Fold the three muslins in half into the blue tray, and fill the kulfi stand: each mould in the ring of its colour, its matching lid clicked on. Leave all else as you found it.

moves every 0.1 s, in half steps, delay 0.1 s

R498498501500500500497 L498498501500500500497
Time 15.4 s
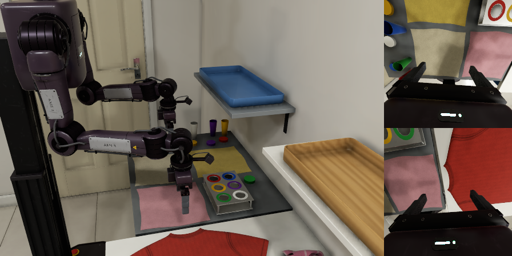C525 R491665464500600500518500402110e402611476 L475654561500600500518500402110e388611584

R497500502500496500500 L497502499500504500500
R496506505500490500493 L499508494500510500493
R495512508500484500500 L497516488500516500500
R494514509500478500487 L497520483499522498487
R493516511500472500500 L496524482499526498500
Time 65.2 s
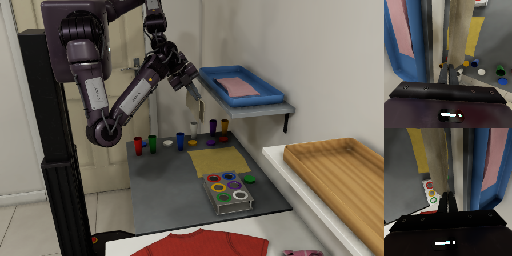C525 R507602545555582511581443517002e429609481 L496602595556582512420557483003e451512651

R515408502505500474500 L515408502505500474500e470428478
R516410504504500476500 L516408504506500475500e463428478
R519410505505500478500 L519410505506500480500e458434481
R526412505505498481500 L525414506504498484500e461454493
R535418507503498486500 L532418506503498486500e468474505
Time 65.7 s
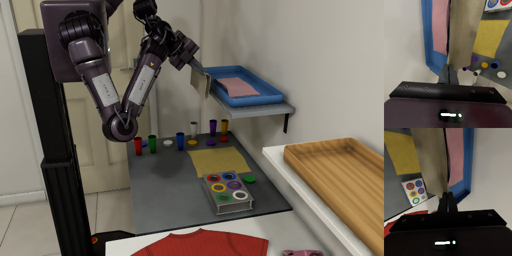C525 R513577545572567515566426514002e442605481 L502577596572568516434574486003e442491646

R546426510501498490500 L543424509503498489500e476488510
R556436510500498493500 L553436510502498492500e485494509
R568456512 L566458511501498497500e498506508
R577476511500500500500 L576478512499500503500e512514504
R582490511500500504500 L580490512499500505500e525526506
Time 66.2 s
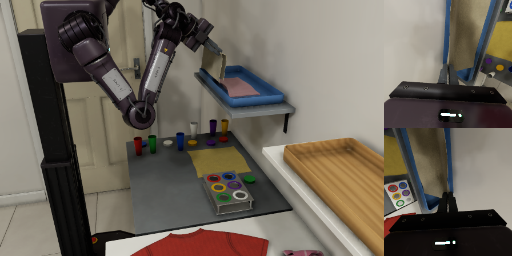C525 R528561549576563517561422514002e455601496 L517561599576563518439578486003e436487647

R580496512498500508500 L583494513498500508500
R581500514497500511500 L581500514497500511500
R580504512497502511500 L578504513497500511500
R576514512497502511500 L576514512497500514500
R573522512497500514500 L573522512497502514500e541522468
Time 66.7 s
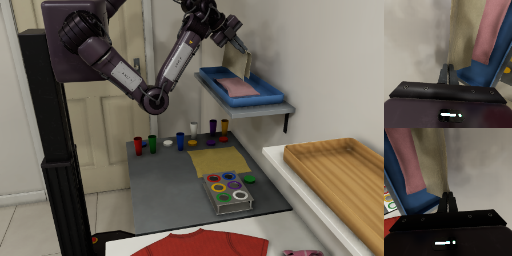C525 R551561553569571515569429515002e465592508 L540561603569571517431571484003e443493646

R562528509497500514500 L562524509497502514500
R548526506498500513500 L549524507497500511500
R532520502498500508500 L531518505498500508500
R517510501499500505500 L515510502499500505500
R504504500 L503504501
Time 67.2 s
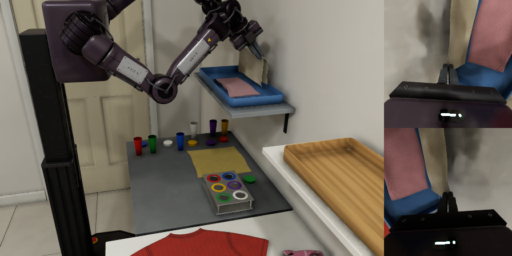C525 R566568555560578514577438517002e472584514 L555568605560578514423562483003e452499639

L497500499
hold
hold
hold
hold
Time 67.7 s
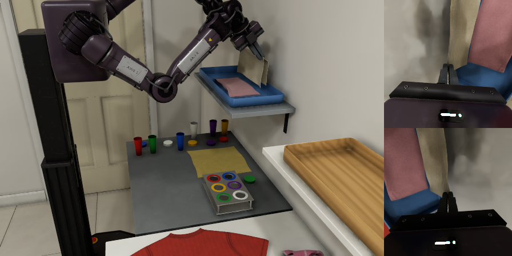C525 R566568555560579514577438517002e472583514 L555568605560579514423562482003e453499638

hold
hold
R500504500 L500504500
R504512500 L503512501
R500520500 L500520500
R492526498 L492524498
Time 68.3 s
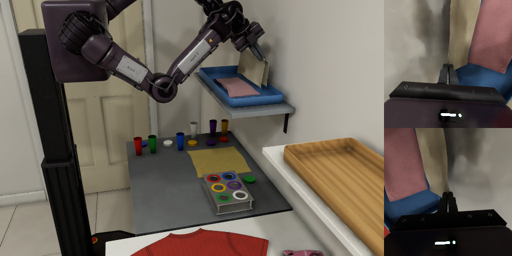C525 R567569555560579514577438517002e472583514 L556570606560579514423562482003e454500638

R478524495 L476524496
R465520493 L465520493
R458518493 L460516492
R460518492 L460518492e495500508
R465522493498500501500 L464522494499500503500
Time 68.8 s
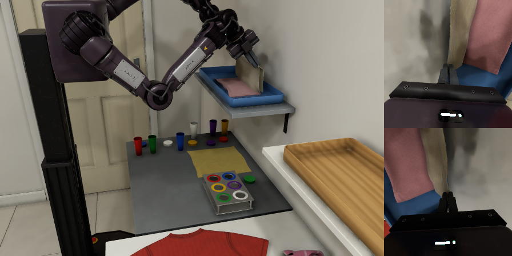C525 R561576554560579514577438517002e467590511 L550576604560579514423562483003e453502641

R468526494499500503500 L468526494
R470528493499500503500 L471528494499500503500
R470530493499500503500 L468528494499500503500
R468528494499500503500 L468528494499500503500
R468528494499500503500 L468528494
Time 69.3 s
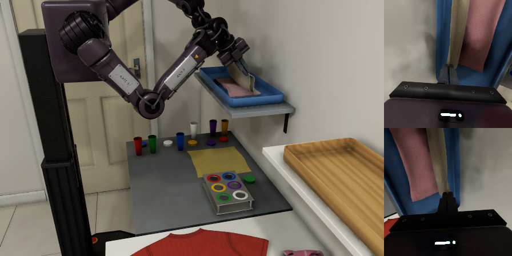C525 R553583553559580513578440518002e460596508 L542583603559580514422560482003e452503644

R468528494499500503500 L468528494499500503500
R470528493499500503500 L468528494
R471528494499500503500 L469530495
R471528494499500503500 L471530494499500503500e506506499
R475526494499500503500 L475524494
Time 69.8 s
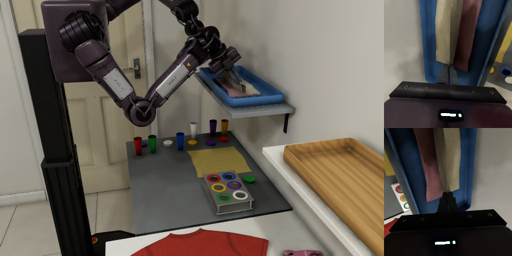C525 R545591551557581513579441518002e453601504 L533591602557581513421559482003e451505646

R480520494 L478518495501500502500
R484516496 L484514496
R490508499 L490508499
R495502499 L495504499
R497500499
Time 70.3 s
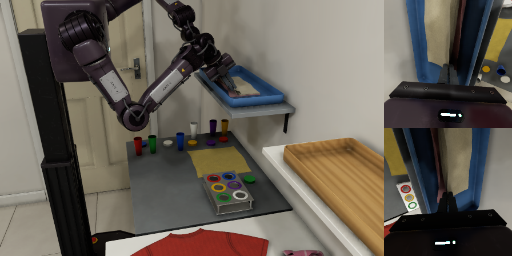C525 R540597550556582513580442518002e449604501 L529596601556582513420558482003e452506646

hold
L497498499
R496498498500500500514 L497498499498500501513
hold
hold
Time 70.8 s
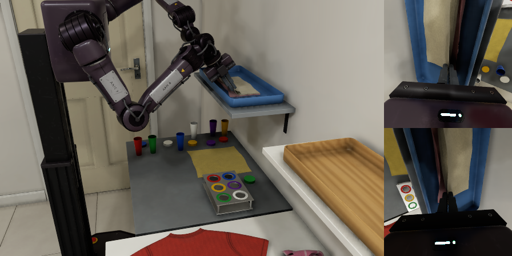C525 R540597550556582513580442518002e448604501 L529597601556582513420557482003e452506647

hold
hold
hold
hold
hold
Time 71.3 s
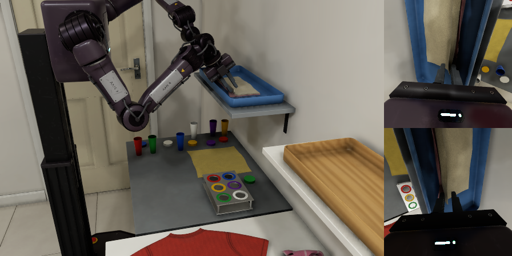C525 R540597550556582513580443518016e448604501 L529597601556582513420557481016e452506647

R497498499500500500506 L497498499502500499506
R496494498 L495494499
R492490498500500500510 L491490496500500500504
R487486498 L486486497
R485482498500500500514 L484480496500500500504
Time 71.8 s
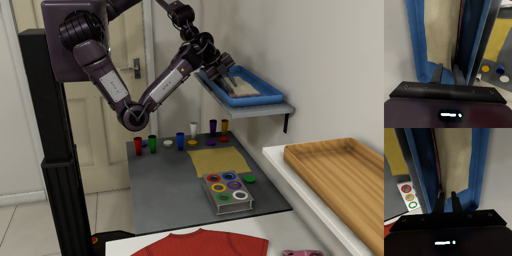C525 R540596550556582513580443518017e448604501 L528596601556582513420557482026e452506647

R481476495 L482474497
R478470495500500500506 L479470496500500500506
R474462495e511496503 L473464493
R468458494500500500504 L467458492500500500504
R460456492 L460458492
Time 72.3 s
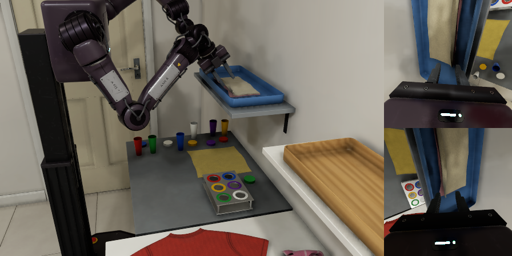C525 R534588549556582513580443518040e449603502 L522588599556582513420557482040e448502648

R455460492 L455460492e479474504
R455470492 L455468492
R460480492 L461478493
R478490495 L478490495
R493496497
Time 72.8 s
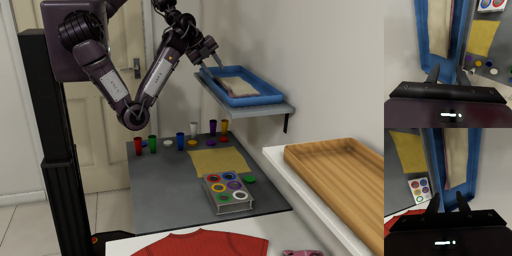C525 R523579547556582513580442518040e449604502 L512579598556582513420558482040e443497650

hold
hold
R504498502 L503498498
R510498505 L511498498
R521500508 L522500498
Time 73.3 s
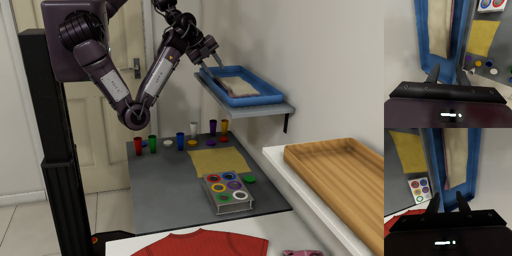C525 R525579548556582512580443518040e449603502 L513579598556582513420557482040e443496650

R528502511 L531502497
R534502514 L538502498
R536504513 L540502497
R534504514 L538504498
R533504515 L537504496
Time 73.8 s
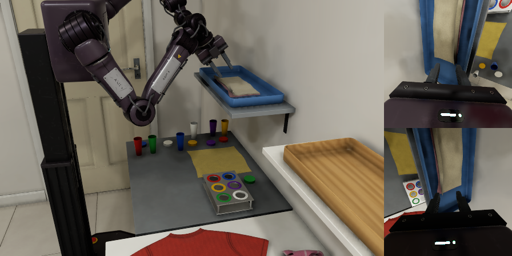C525 R534581551556582512580443518040e453601505 L523581597556582513420557482040e447498647

R531506516 L536506494e520506479
R533508515500500500500 L537506496
R533510515 L536508497500500500500
R531512516499500503500 L535512495499500503500
R528516516499500505500 L533518496499500505500
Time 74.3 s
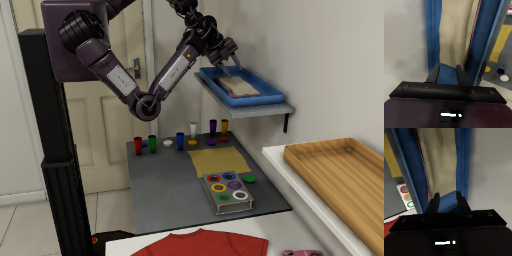C525 R542583556555582512580443518040e458597507 L533583597555582513420557482040e451500643

R523522514499500505500 L529522494499500505500
R510530508499500505500 L515530493499500505500
R495536503500500507500 L497536495498500508500
R480534498499500510500 L481534495498500508500
R471528494498500508500 L470528493498500508500
